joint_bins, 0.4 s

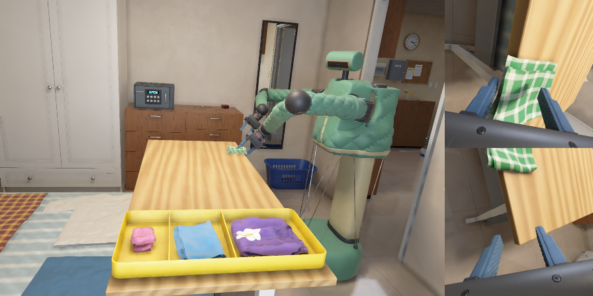R joints 83 63 -96 138 -139 60 -8, 637 -173 79, 61 30 -73, 77 0 64, 50. L joints 99 31 -122 127 33 -76 23, 689 45 11, 71 0 -71, 71 0 71, 60. Torso joints 621. Base. Camera 1117 1826 546, -16 -95 -28, -99 15 7

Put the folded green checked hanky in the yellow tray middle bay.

128 128 128 128 128 128 128 116 132 130 131 128 134 129 124 139 128 128 128 128
